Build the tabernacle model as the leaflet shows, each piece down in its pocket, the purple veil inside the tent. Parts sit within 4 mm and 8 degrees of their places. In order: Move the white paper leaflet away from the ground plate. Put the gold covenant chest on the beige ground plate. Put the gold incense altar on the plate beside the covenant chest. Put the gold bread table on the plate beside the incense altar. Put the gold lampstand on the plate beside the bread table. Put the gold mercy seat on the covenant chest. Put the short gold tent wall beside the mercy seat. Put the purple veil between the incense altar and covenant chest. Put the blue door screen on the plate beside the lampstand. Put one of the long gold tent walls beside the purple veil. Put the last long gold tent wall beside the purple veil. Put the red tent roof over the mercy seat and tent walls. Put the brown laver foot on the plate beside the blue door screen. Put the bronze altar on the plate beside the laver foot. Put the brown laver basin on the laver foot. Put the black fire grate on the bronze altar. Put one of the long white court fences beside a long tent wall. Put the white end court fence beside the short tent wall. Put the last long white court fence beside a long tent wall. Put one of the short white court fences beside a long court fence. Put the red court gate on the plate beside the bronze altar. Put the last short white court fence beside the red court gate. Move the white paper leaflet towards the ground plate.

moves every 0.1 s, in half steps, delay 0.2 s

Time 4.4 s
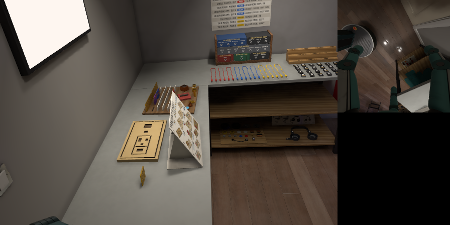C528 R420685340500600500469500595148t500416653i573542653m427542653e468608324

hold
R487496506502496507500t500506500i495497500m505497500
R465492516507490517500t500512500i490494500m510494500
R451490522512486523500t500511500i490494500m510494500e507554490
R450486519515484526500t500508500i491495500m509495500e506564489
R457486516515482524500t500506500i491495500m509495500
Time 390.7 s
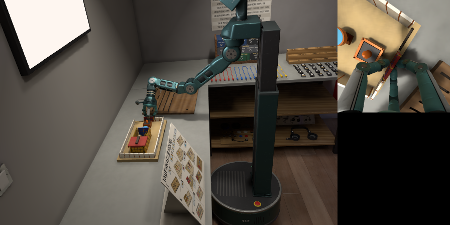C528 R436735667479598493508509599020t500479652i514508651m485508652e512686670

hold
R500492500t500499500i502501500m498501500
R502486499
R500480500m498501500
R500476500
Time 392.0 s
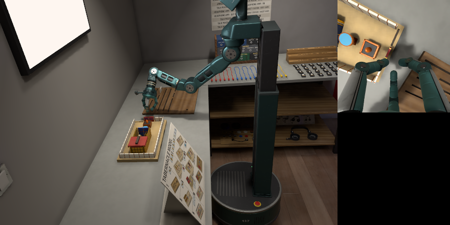C528 R437719675477597496521509597027t500478652i519511652m481511652e513685673

R510468591503538505500
R510472591502538504500
R511472592502538504500
R511474597502538504500
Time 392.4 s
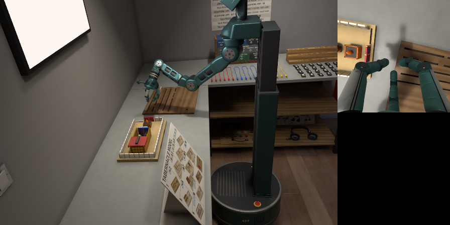C528 R439711694474596503547510588027t500478652i519511652m481511652e516685681

R511476597502538504500
R512478594502538504500
R514478593502538504500
R515476595502538504500
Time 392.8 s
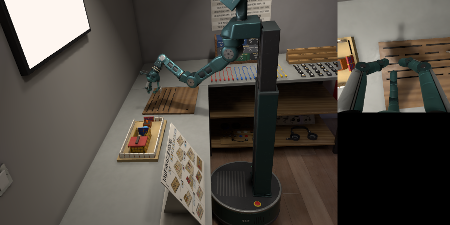C528 R442705715474596511570511571027t500478652i519511652m481511652e518682689

R515478595502540504500
R515478595503540505500
R517480596501538506500
R517480596501538506500
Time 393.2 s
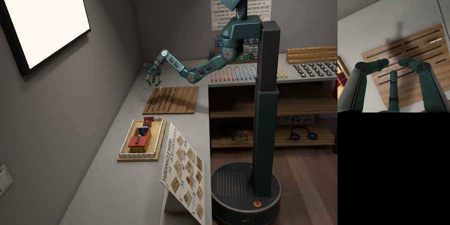C528 R445700736475595519587513548027t500478652i519511652m481511652e519678696

R515480597502538508500
R515482597502536508500
R515482597502536508500
R517482596502538508500
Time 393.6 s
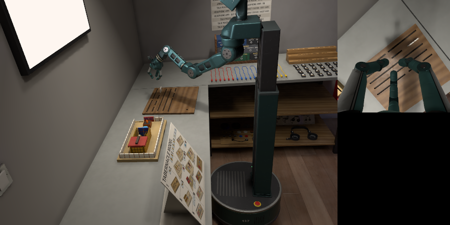C528 R448696757478594526596517521027t500478652i519511652m481511652e521672704

R515484586502534508500
R513486574503528507500
R510492553503520505500
R505496533502512504500
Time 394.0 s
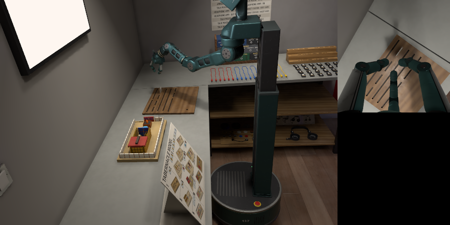C528 R452692778480593531597523495027t500478652i519511652m481511652e522663711

R502500517501506502500
hold
hold
R500500500
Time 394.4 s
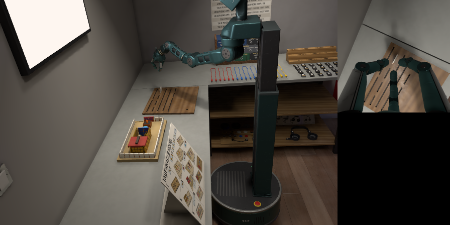C528 R453691786481592534595526484027t500478652i519511652m481511652e522657714

hold
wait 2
R500506500e499510498
R500520500e499522498
R500532500e499534498
